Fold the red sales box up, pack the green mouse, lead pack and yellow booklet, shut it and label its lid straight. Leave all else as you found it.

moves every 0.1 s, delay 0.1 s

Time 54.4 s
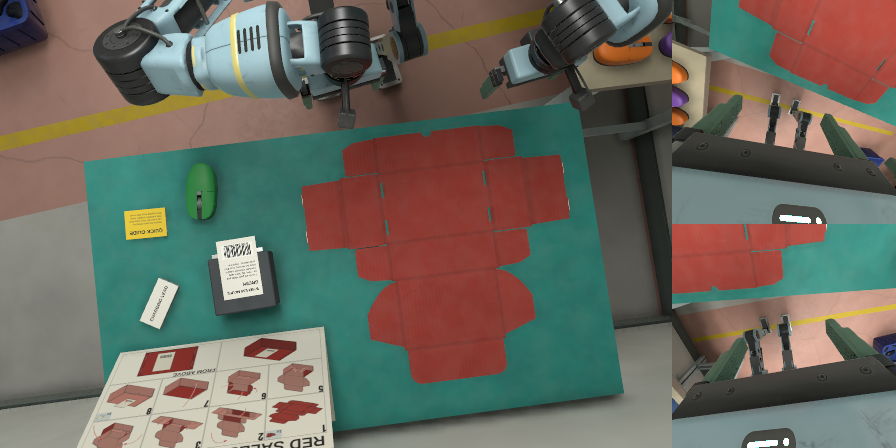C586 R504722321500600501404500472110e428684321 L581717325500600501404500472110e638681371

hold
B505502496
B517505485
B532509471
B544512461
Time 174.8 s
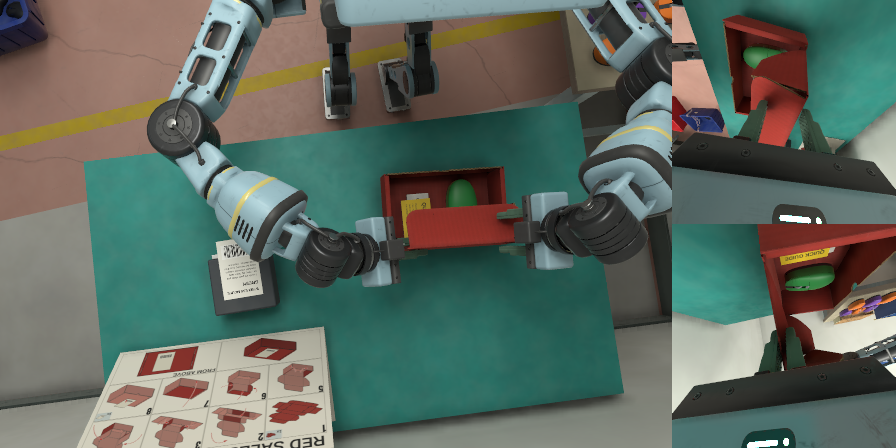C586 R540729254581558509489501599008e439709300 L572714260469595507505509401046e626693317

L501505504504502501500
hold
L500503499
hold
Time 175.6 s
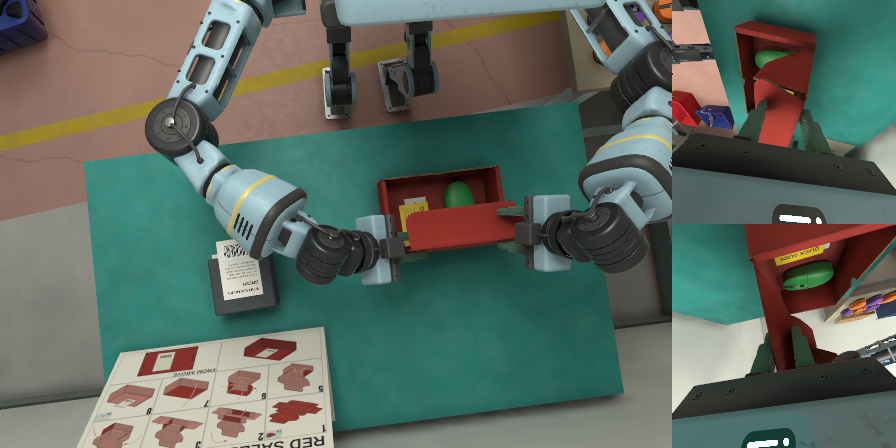C586 R541729256582557507492500600036e437708301 L572715262468594511504513401046e625693317

R495501510500501501530 L501502499
R490500510500500503500e488491507
R483497510499500504514e486491508
R468492505498500505500e480491512
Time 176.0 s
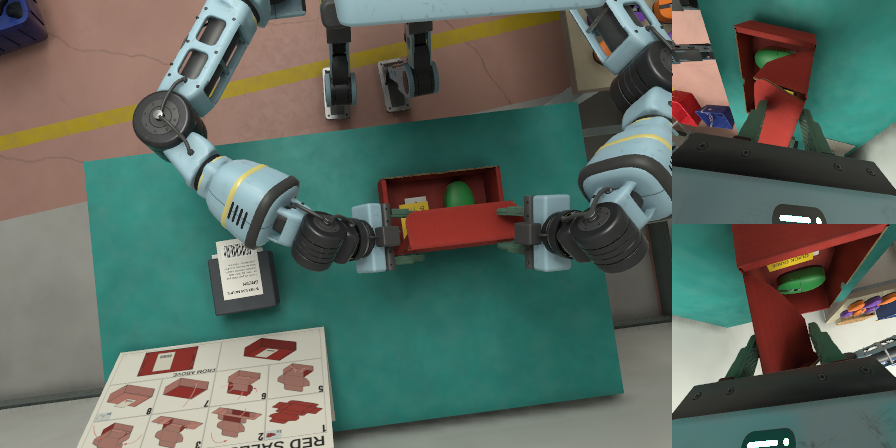C586 R536728260580560506492500600072e432706303 L572715262468594511504513401046e625693316

R456489502497501506495
R455494502493503508500 L499504503498499497500
R460503503488504510492 L499506509496499494504
R463507503485505511500 L498509514493498491500
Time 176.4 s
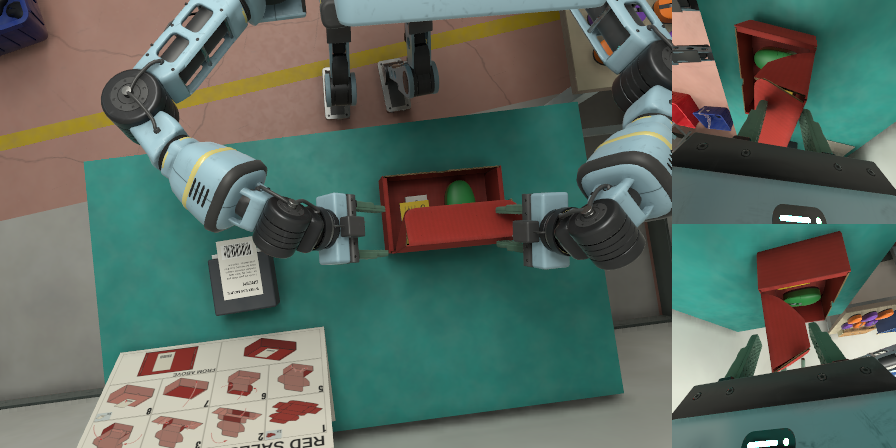C586 R518726261572569496496511599062e420702312 L572716264472596508505510401050e627693317

R464507503485506511495 L498512518489497489500
R463506504485506511500e475495526 L498513519487497489500
R460507504485506512495e475497528 L498514518486498490500
R459507503485505512500e476499529 L497515516486499490500
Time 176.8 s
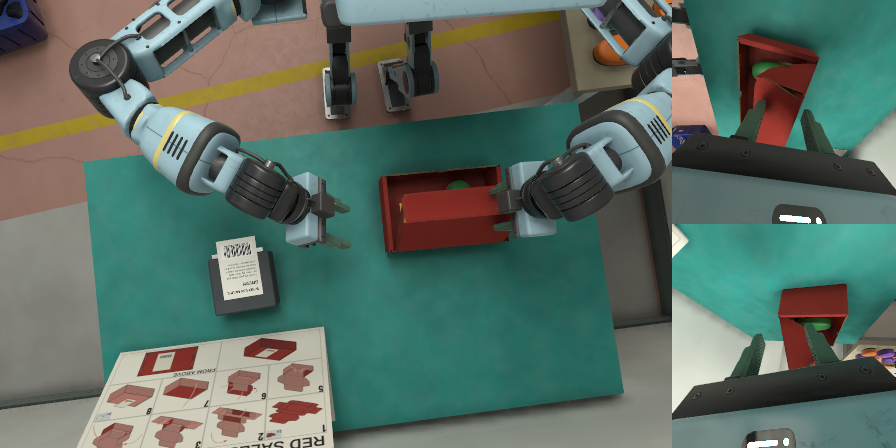C586 R501729263558577473501533594052e408701324 L571721272488599491509492401051e635692321

R459507503486505511495 L497516514486499490500
R460507503486506511500 L498519513485499491500
R460507503485506511495 L498521513485499493500e510497507
R460506503485505511500 L498519510488500496500e508500505
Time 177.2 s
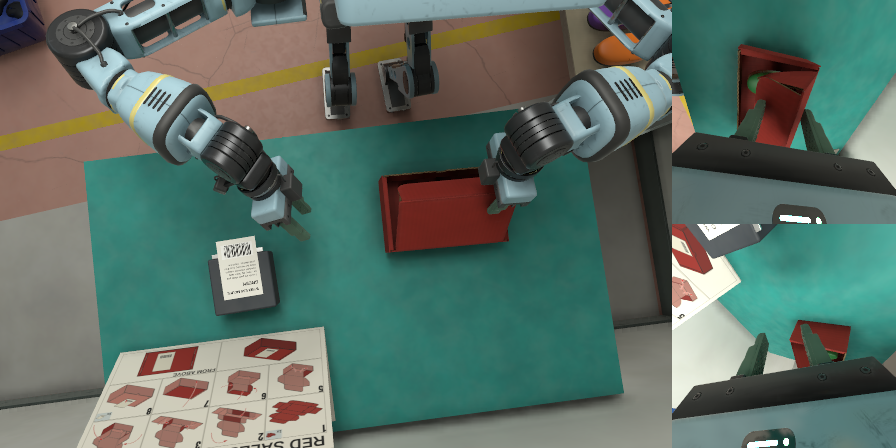C586 R484732265542576451501554584042e399704337 L571728279502595470508470405051e639690324

R459506503485505511495 L499514506492500499500e506503503
R459507503485506511500 L499509502497500500497
R460507504485506510493 L500505500499500500508
R460507504485506510500 L500503499
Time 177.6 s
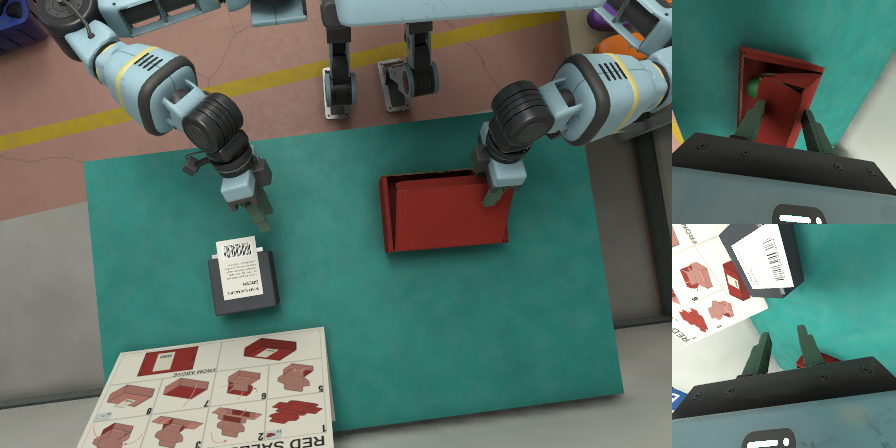C586 R466735267526568432497571570029e392710352 L570731281503593463508463407051e640691325

R460507503485506510500
R468506502488504508500
R479504502492503506500
R489502500496502503500
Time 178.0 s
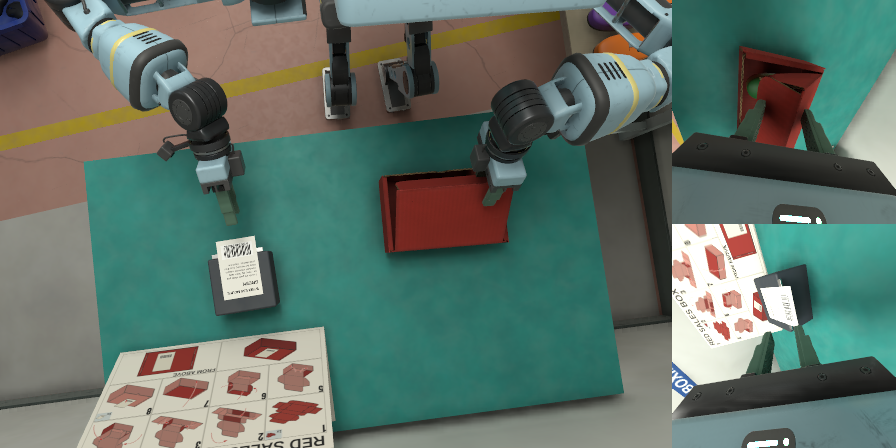C586 R452737268514557419492582556030e389716365 L570731281503593463508463408051e641691325

R497501500
hold
hold
R500511491497500500500 L500506500497500500500
R501522482494500499500 L499512503494500500500
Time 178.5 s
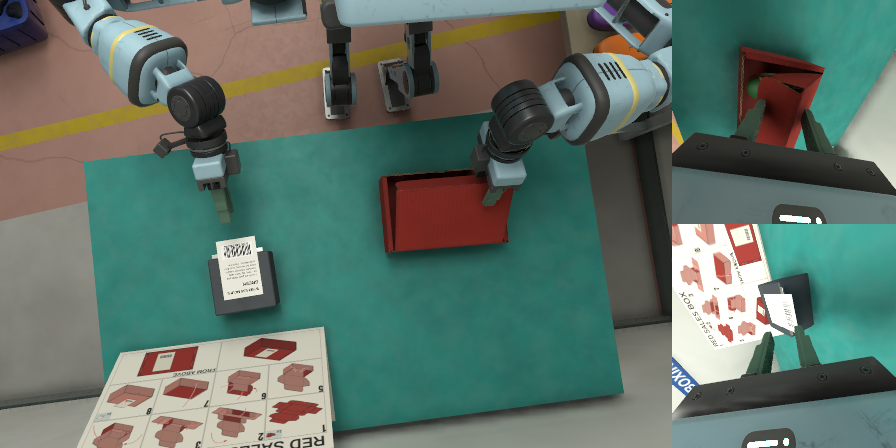C586 R451737268513555418492583555030e389716365 L570732281503593462508462408051e641691325

R502526476495500499500 L498521507489500499500
R503523475497500500500 L498527509487500499510
R504516479 L498520510498501500506
R503509485500500500485 L499510510512501501514
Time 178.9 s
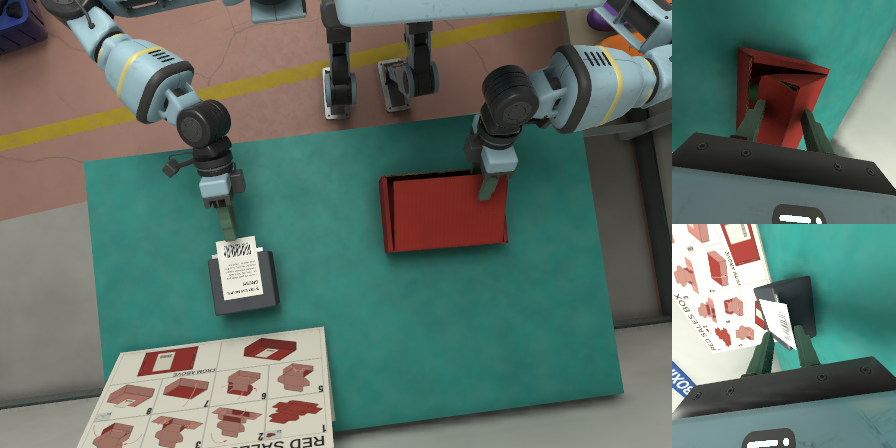C586 R452748258513550414492587549030e390716358 L570740285505586449507449414051e643694325

R501504492 L499504508519500502500
R500501497500500500472 L499502507520500502524
R500498499 L500503506520500501500
R500497499 L500505507520500501509
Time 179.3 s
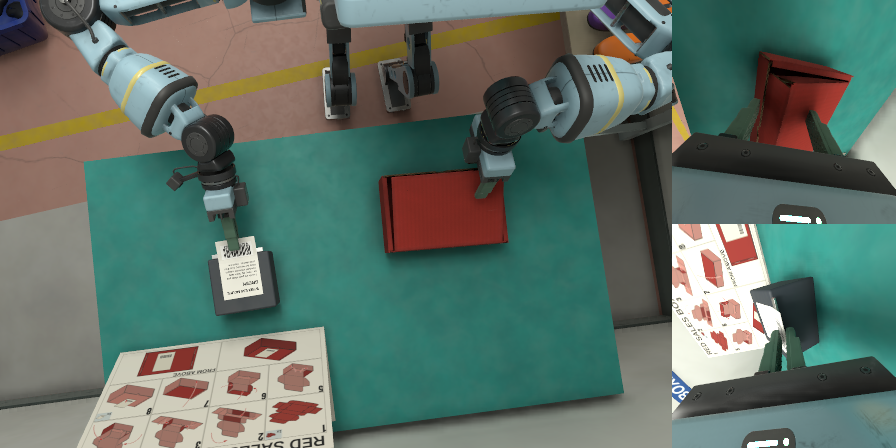C586 R453748255513549414492587549003e391715356 L569741288502596473508473404075e641696324

R500501501 L500512508520500501500
R500501501 L499518508519500502500e495512494
L499517506512500501500e497509496
L500511502e499505498
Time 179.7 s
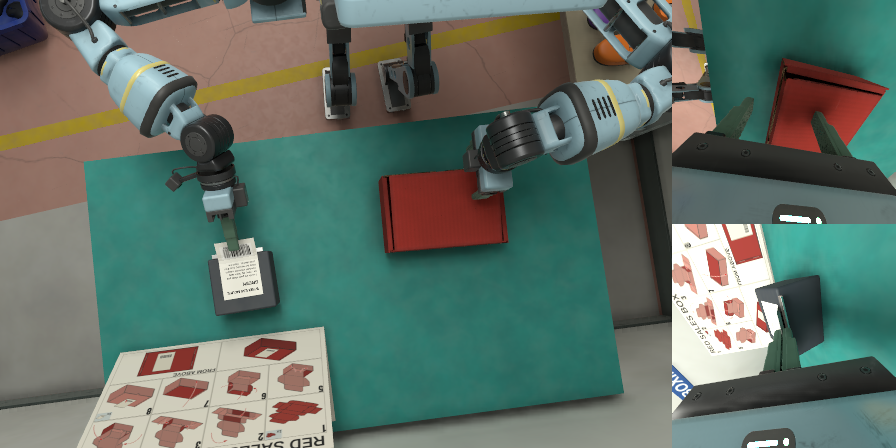C586 R453747254513549414492587549000e391715356 L569746291500600501508501400082e639700321

R500501501 L500505501
hold
L500503500
hold
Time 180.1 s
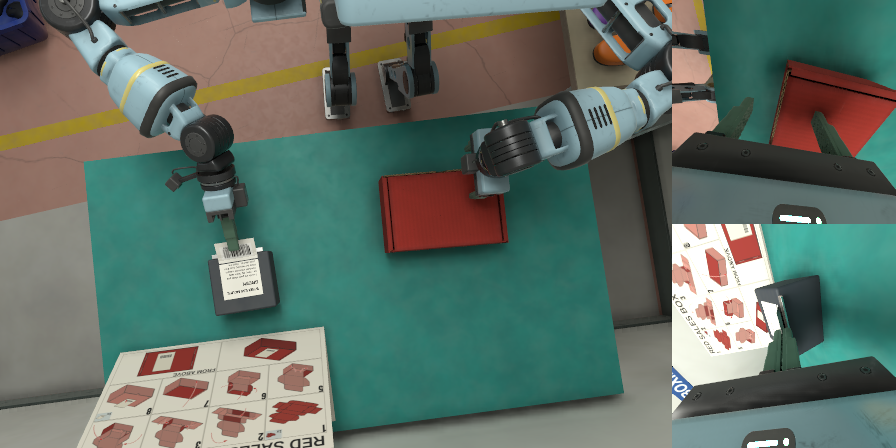C586 R453747254513550414492587549000e391715356 L569748291500600501508501400081e639700321

R500500501 L500501500501500500492
R500496501 L501494500
R500490502 L502487498500500500477
R499476504502500500500 L504482489
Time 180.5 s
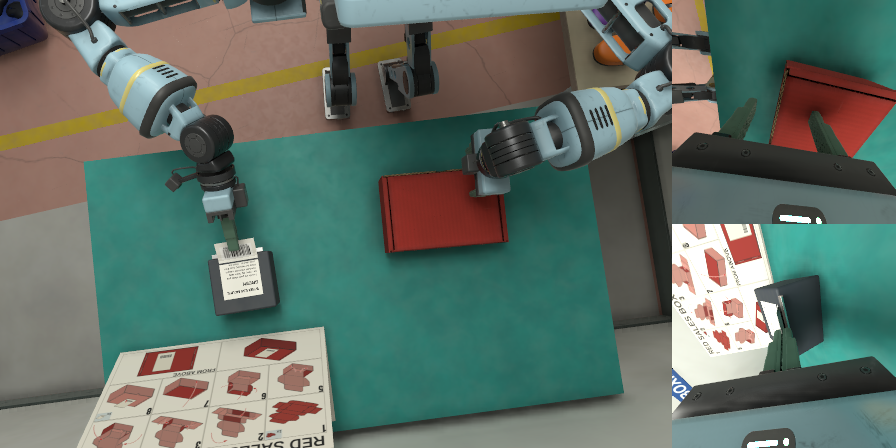C586 R453745254513550415492586550000e391715356 L570745290500600501508501400060e639699322

R499467507506500501500 L506484479499500500471
R499461508512500502500 L509490468
R502459510515500502500 L512495459500500500472
R518467512511500501500 L512496458
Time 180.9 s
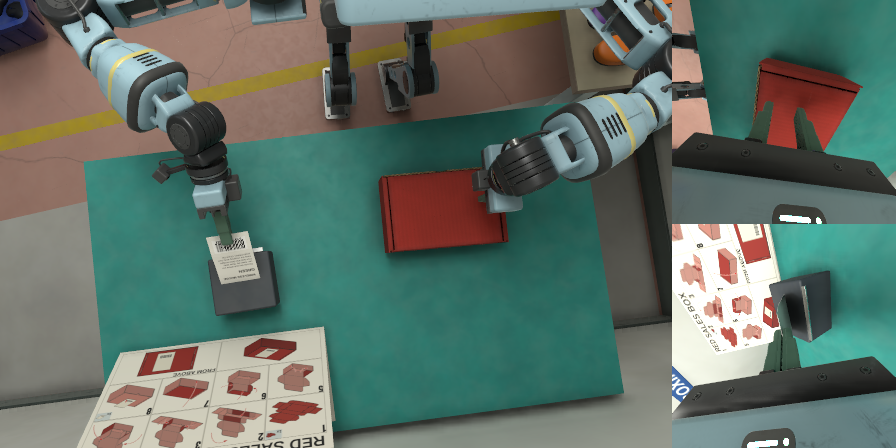C586 R453729258512563423490578562000e392711353 L573740278499600500508501400017e636698320

R536478512 L511496462500500499483
R548488512500501501500e516479467 L508497471
R553495511499502500500e522479461 L505498481
R555499510498502500500e525480459 L503499491
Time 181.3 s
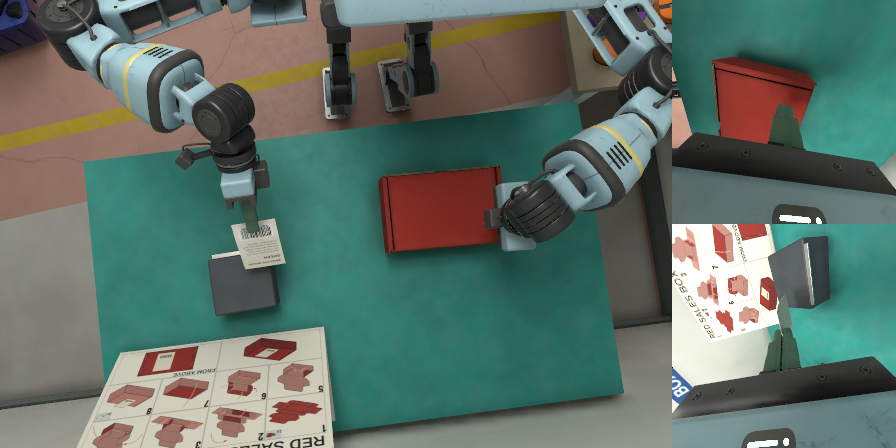C586 R471723263510565425491576564000e398703338 L577738265500600501508501400000e630698317

R556503510497501500500e531481457 L501499497
R556502509496501499500e537481457
R556503509497501499500e543482457
R555503509497501500500e550484458
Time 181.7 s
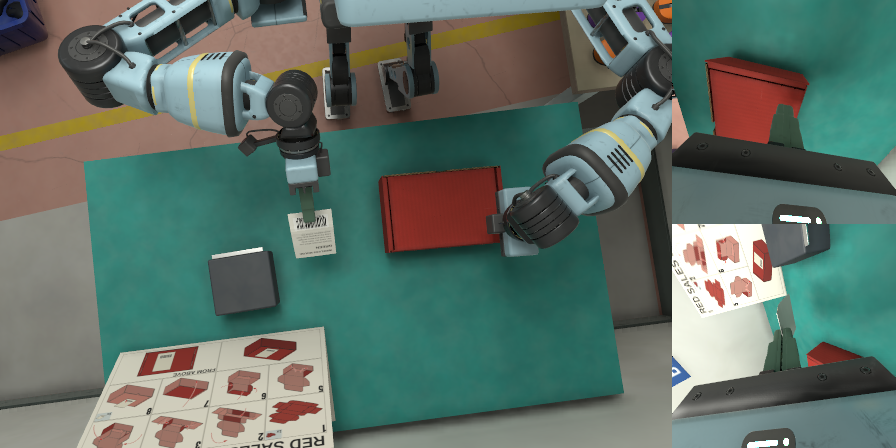C586 R496724267509562422492579561000e414694319 L577738264500600500508500400000e630698317

R556501510496501500500e555484461
R555501511496501499500e559485467
R555501512496501499500e561487472
R555502513496501499500e563491476
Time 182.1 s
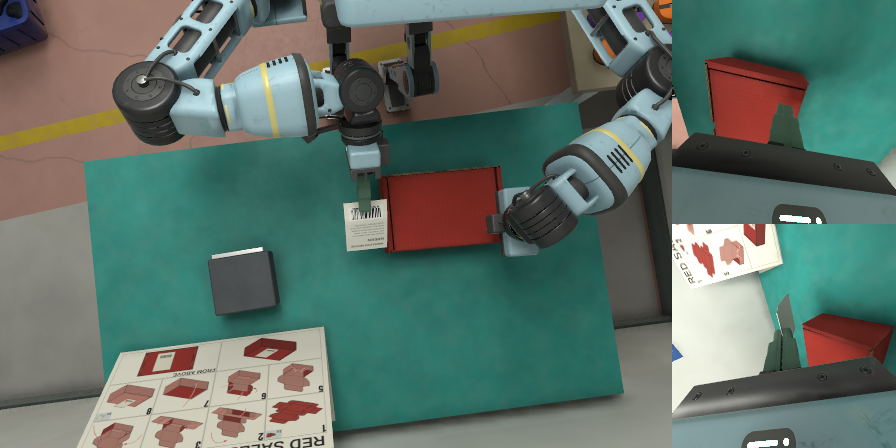C586 R520724272508557418494582556000e439688304 L577738264500600500508500400000e630698317

R555503513496501499500e566493482
R555506513496501499500e566496487
R552509512496500499500e561500492
R540509509497500499500
